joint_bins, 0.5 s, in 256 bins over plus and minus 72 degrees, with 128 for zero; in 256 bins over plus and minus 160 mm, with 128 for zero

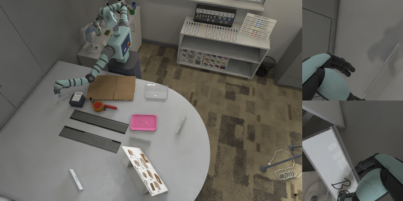R joints 72 92 -44 137 112 -82 51, 361 -223 1312, 12 -16 -98, 79 61 0, 28, tips 13 17 104, 17 58 105, 3 56 105. L joints 15 68 36 55 95 -105 -47, 344 750 1180, 5 41 -91, -87 47 16, 62, tips 13 -2 105, 18 -77 106, 4 -77 105. Torso joints 432. Base. Camera -922 1575 2758, 19 -54 -82, -95 -31 -2

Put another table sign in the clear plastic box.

128 128 128 128 128 128 128 40 127 128 128 128 128 128 128 128 128 126 117 125 125 117 144 116 163 128 127 128 128 130 128 128 132 128 128 128 128 128
